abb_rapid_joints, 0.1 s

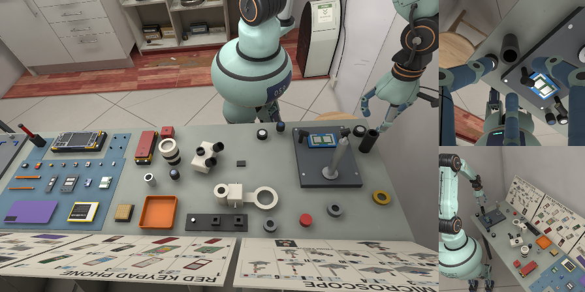R joints 4 25 111 0 38 118, 455 -33 963, 0 -1 -100, -53 -85 1, 52, tips 0 -34 147, 30 17 147, -30 17 146. Torso joints 311. Base. Camera 549 -637 1514, -52 34 -79, 67 73 -13
MoveAbsJ [3.9,25.5,111.1,-0.1,38.3,117.9], vmax, fine, tool0;
g_MoveTo 52.0;
Set_thumb [0.0,-33.6,146.8];
Set_index [29.7,17.1,146.6];
Set_middle [-29.7,17.2,146.4];
Set_torso [310.6];
Set_base [0.0,0.0,0.0];

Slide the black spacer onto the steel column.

MoveAbsJ [3.6,27.5,111.7,0.5,35.3,117.4], vmax, fine, tool0;
g_MoveTo 51.7;
Set_index [29.6,16.5,147.3];
Set_middle [-29.5,16.8,147.1];
Set_base [-0.2,0.0,0.0];
